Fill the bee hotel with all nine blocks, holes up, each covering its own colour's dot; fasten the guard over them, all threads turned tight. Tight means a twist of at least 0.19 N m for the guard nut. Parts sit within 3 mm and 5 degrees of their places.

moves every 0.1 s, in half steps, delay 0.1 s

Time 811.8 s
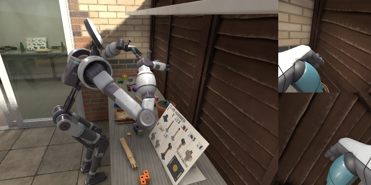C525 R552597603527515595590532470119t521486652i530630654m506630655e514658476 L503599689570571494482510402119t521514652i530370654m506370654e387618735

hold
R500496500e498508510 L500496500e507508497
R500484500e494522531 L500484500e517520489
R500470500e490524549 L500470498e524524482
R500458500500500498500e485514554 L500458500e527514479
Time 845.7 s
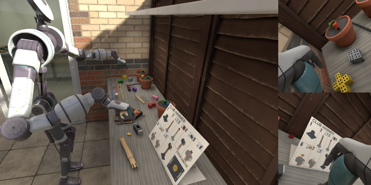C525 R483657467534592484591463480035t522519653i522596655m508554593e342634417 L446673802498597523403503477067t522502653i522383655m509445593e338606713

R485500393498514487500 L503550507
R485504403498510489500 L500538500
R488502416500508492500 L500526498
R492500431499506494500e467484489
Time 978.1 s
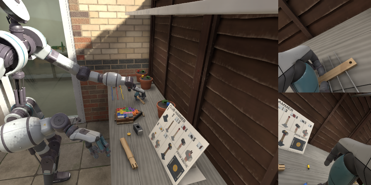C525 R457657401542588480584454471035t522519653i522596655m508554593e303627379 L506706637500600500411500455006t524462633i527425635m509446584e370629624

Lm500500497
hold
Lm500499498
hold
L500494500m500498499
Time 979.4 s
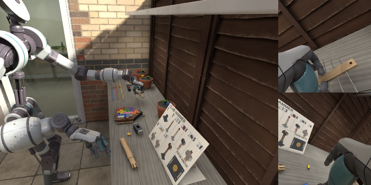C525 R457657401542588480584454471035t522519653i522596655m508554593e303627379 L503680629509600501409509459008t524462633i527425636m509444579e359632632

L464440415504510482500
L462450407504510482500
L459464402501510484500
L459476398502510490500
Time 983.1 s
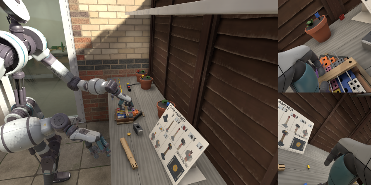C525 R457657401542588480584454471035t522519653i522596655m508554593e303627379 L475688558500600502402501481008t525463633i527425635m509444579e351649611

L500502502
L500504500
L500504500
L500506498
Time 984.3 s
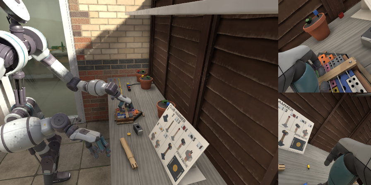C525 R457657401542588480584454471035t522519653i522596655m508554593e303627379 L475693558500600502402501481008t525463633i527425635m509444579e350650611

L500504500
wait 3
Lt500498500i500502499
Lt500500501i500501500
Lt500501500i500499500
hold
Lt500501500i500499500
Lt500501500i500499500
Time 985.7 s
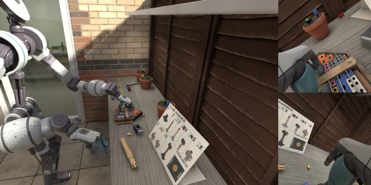C525 R457657401542588480584454471035t522519653i522596655m508554593e303627379 L475693558501600502402501481019t525470634i526416635m509445585e350650611

Lt499498499i499497500m500500507
Lt499497500i499499500m500500505
Lt500498500
Li500501500
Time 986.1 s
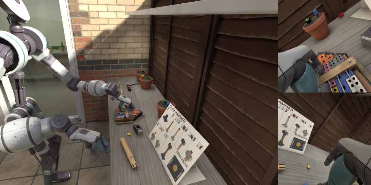C525 R457657401542588480584454471035t522519653i522596655m508554593e303627379 L475693558501600502402501481016t524467633i525414635m509446593e350650611

Li500502500
Li500502500
L500494500i500502500
L500484500i500502501
L500464502t500503500i500498500e510490510
L499442506e513486517
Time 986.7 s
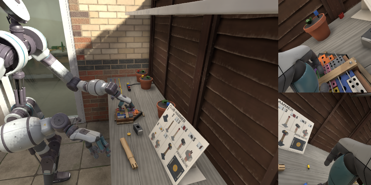C525 R457657401542588480584454471035t522519653i522596655m508554593e303627379 L475690558501600502402501481016t524467633i525416635m509446593e350650611

L493426525502498498500i500498500e507486528
L483424554503496495500e487488542
L472434578504492491500e466494558
L467448593503486484500e449498563
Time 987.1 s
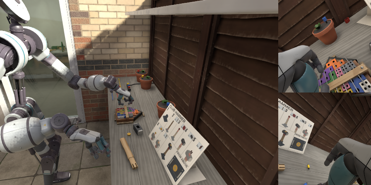C525 R457657401542588480584453471035t522519653i522596655m508554593e303627379 L472675567505600504403506478019t524470633i525414635m509446593e348647620

L463468601504484480500e434504564
L463478603507482477500e424506562
L463488603507482475500e417506557
L463496601506482473500e410506551
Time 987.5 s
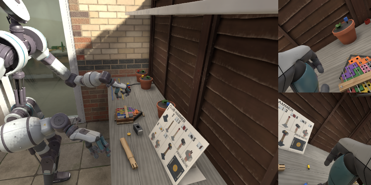C525 R457657401542588480584454471035t522519653i522596655m508554593e303627379 L465669588519598509408521467019t524470633i525414635m509446593e333648632

L463500603506484473500e407502547
L463504603506484473500e408500543
L463504605503484474500e411498539
L462506607501482476500e413496536
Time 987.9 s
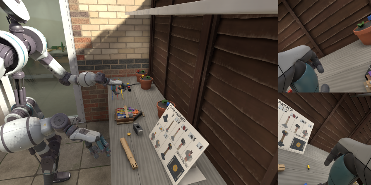C525 R457657401542588480584454471035t522519653i522596655m508554593e303627379 L459669609536592514418539458019t524470633i525414635m509446593e315648642

L464504609500482480500
L464502609497484483500
L464502609495484487500e437482530
L466502609493482493500e446478534
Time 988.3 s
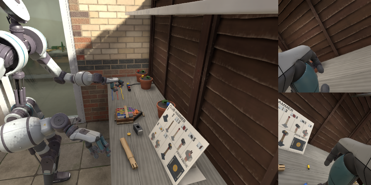C525 R457657401542588480584454471035t522519653i522596655m508554593e303627378 L452669632545587517429547448019t524470633i525414635m509446593e299646648

L467500612492482498500e458472534
L467500612491484504500e466468538
L468498610488484508500e475462542
L468500608487482514500e487460544
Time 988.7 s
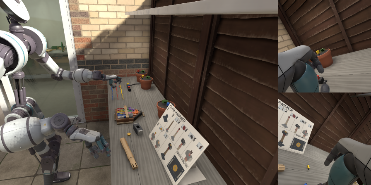C525 R457657401542588480584454471035t522519653i522596655m508554593e303627379 L445669654542589516435542436019t524470633i525414635m509446593e292639656

L470496608486482518500e497456544
L472496609485482522500e503454544
L472500607485482524500e510454541
L473504605485482525500e515458538
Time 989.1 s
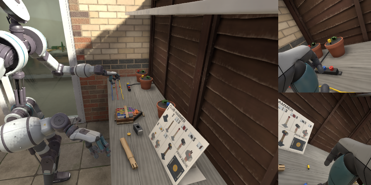C525 R457657401542588480584454471035t522519653i522596655m508554593e303627379 L438669676528595511439526425019t524470633i525414635m509446593e292630665

L473512603487482524500e518462530
L473518605489482524500
L474528601489482522500
L474542597490484520500
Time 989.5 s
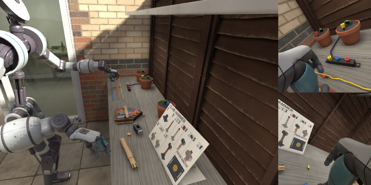C525 R457657401542588480584454471035t522519653i522596655m508554593e303627379 L432673697510599504446509416019t524470633i525414635m509446593e296623670

L477552585493486517500
L481554572497490514500
L484558550498492510500
L490552531
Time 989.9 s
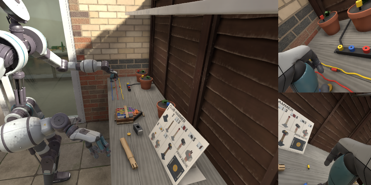C525 R457657401542588480584454471035t522519653i522596655m508554593e303627379 L427685712500600500453500412019t524470633i525414635m509446593e300623670

L495542515
L499530506
L500518502
hold
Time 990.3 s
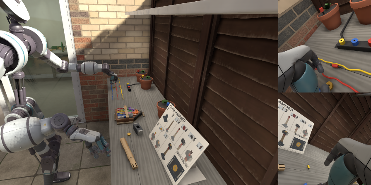C525 R457657401542588480584454471035t522519653i522596655m508554593e303627379 L427691714500600500453500412019t524470633i525414635m509446593e301625668

hold
hold
L500506500
L498514502e502498502
L495526503
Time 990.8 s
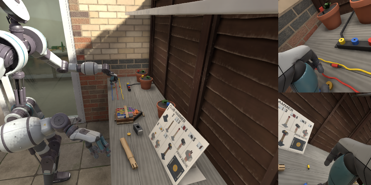C525 R457657401542588480584454471035t522519653i522596655m508554593e303627379 L427692714500600500453500412019t524470633i525414635m509446593e301626668

L495532507
L493540507
L492538509
L495534505
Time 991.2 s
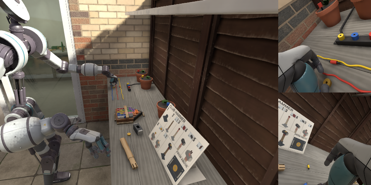C525 R457657401542588480584454471035t522519653i522596655m508554593e303627379 L425699716500600500453500412019t524470633i525414635m509446593e301627667

L498530502
L500524498
L500514500
L500506500
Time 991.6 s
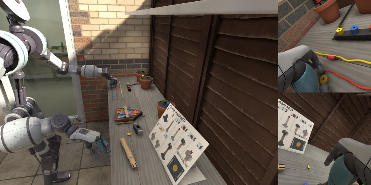C525 R457657401542588480584454471035t522519653i522596655m508554593e303627379 L425705716500600500453500412019t524470633i525414635m509446593e302629665

hold
Lt500498500i500502500
Lt500495500i500505500
hold
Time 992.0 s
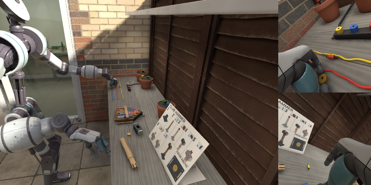C525 R457657401542588480584454471035t522519653i522596655m508554593e303627379 L425705716500600500453500412018t524469633i525415635m509446593e302629665

Li501505500
Li501505500
Lt500499500i501505500
Lt500498500i500505500
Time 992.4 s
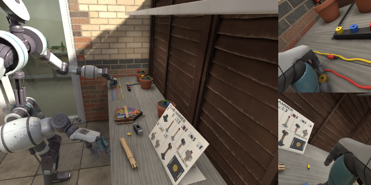C525 R457657401542588480584454471035t522519653i522596655m508554593e303627379 L425705716500600500453500412010t524465633i526421635m509446593e302629665

Lt500501499i500501499
Lt500498498i500502498m500500498
Lt501495498i501504497m500501496
hold
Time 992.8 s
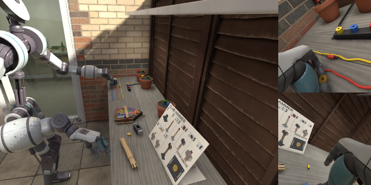C525 R457657401542588480584454471035t522519653i522596655m508554593e303627379 L425705716500600500453500412009t524464632i526423635m509446591e302629665

Lt501495499i501506499m500500496
Lm500500496
Lt500494498i501506498m500500496
Lt500493498i501506497m500500496
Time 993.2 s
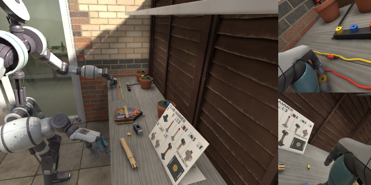C525 R457657401542588480584454471035t522519653i522596655m508554593e303627379 L425705716500600500453500412008t524464633i527424635m509447586e302629665

L500498500m500500496
L500490500
L500476500m500499497
L502452500
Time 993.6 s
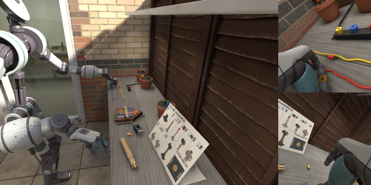C525 R457657401542588480584454471035t522519653i522596655m508554593e303627379 L425704716500600500453500412008t524464633i527424635m509447582e301628666

L505432495
L518416483501502496500m500498498e496476520
L531412469504502493500e499480516
L546414456506504489500
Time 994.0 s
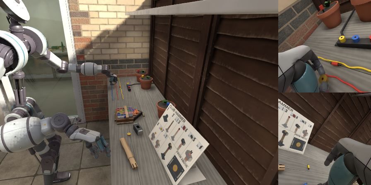C525 R457657401542588480584454471035t522519653i522596655m508554593e303627379 L427690714502600501453502412009t524464633i527424635m509444579e300624669

L554426444507506485500
L560438435510508482500
L563448431511508478500
L562458425511508476500
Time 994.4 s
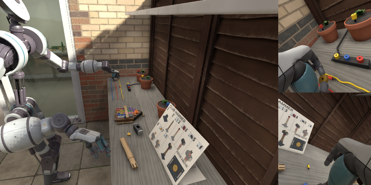C525 R457657401542588480584454471035t522519653i522596655m508554593e303627379 L439675702513599507450513414009t524464633i527424635m509444578e303627667

L561464420513508476500e518530473
L560472416515508478500e520532469
L560478412513508478500e524536462
L557486407512508480500e525540456
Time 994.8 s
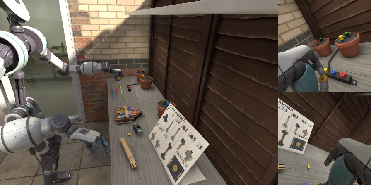C525 R457657401542588480584454471035t522519653i522596655m508554593e303627379 L452667687529594515448529419009t524464633i527424635m509444578e307633661

L554492405512508482500e528542453
L548498402511508486500e530540451
L547498399508508489500e534536452
L543498398505508495500e540530453
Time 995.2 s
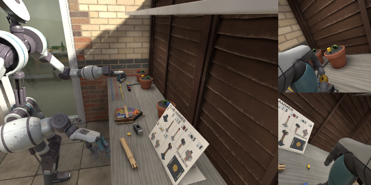C525 R457657401542588480584454471035t522519653i522596655m508554593e303627379 L463665667541589520448541425009t524464633i527424635m509444578e314641651

L539504396504508499500e542526453
L535502395501508504500e548520457
L531498394500506510500e551514459
L524500393497506516500e555512458
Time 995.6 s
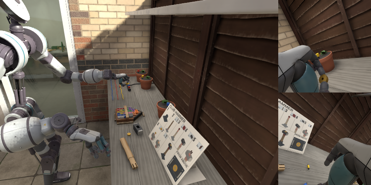C525 R457657401542588480584454471035t522519653i522596655m508554593e303627379 L471665646541589520444542428009t524464633i527424635m509444578e323646642

L522498392494508517500e558508457
L517500393492508521500e558506457
L513500395491508525500e560502455
L507506393491508527500e558502453
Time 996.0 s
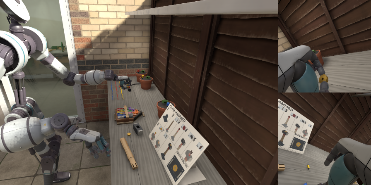C525 R457657401542588480584454471035t522519653i522596655m508554593e303627379 L475666624530594514436531430009t524464633i527424635m509444578e335647633

L503508394491508527500e555502450
L499518396489508524500e549504447
L496526397489508524500e544506446
L493536403491508523500e533508446
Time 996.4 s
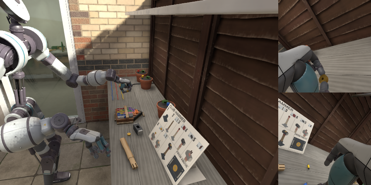C525 R457657401542588480584454471035t522519653i522596655m508554593e303627379 L474668602514599507428515432009t524464633i527424635m509444578e345648622

L490544408492506519500e525510448
L489548422493504513500
L488552436494504509500
L490550457497502505500
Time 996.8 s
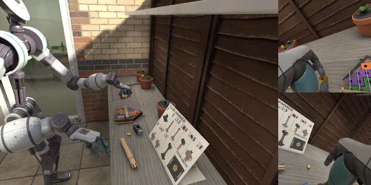C525 R457657401542588480584454471035t522519653i522596655m508554593e303627379 L472678584502600501424502435009t524464633i527424635m509444578e348651613

L495546474499502504500
L498534489
L499524496
hold
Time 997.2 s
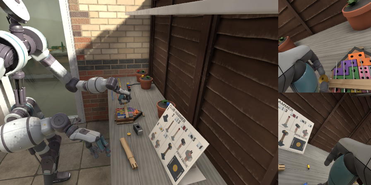C525 R457657401542588480584454471035t522519653i522596655m508554593e303627379 L471686579499600501423500436009t524464633i527424635m509444578e347652610

hold
hold
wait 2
L500504502
L499506504
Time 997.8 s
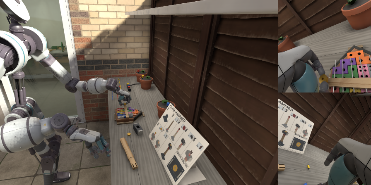C525 R457657401542588480584454471035t522519653i522596655m508554593e303627379 L470687579500600501423500436009t524464633i527424635m509444578e346652610

L500506502
L500504500502500500500
L500506500
L500506500
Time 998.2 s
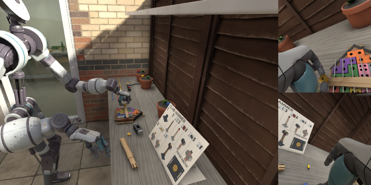C525 R457657401542588480584454471035t522519653i522596655m508554593e303627379 L470688579499600502423501436009t524464633i527424635m509444578e346652609

L500506500t502493498
L500504500
L500498500
hold
hold
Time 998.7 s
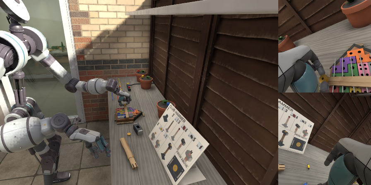C525 R457657401542588480584454471035t522519653i522596655m508554593e303627379 L470689579499600502423500436009t525463633i527424635m509444578e346653609

hold
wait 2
L502500500500544500500
L504500501500588502500
L502500502498612502500e477454624
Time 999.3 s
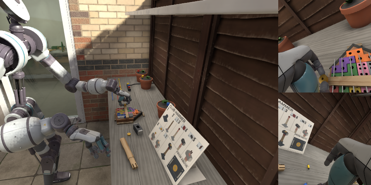C525 R457657401542588480584454471035t522519653i522596655m508554593e303627379 L471689579499600502412500452009t525463633i526424635m509444578e344650618

L502500500496606499500t501495498i501505498
L502500500496570499500t500498499i500502499
L500500500t499500500i500499500
Lt499501500
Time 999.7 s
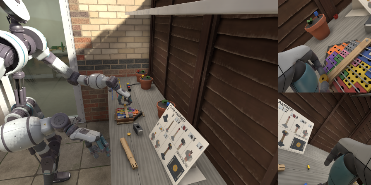C525 R457657402542588480584454471035t522519653i522596655m508554593e303627379 L471689579500600502400500510010t526464633i526423635m509444578e343643633

Li500499500
Lt500501500
L500500502t500504500i500497499
Lt500506500i499493499m500501504
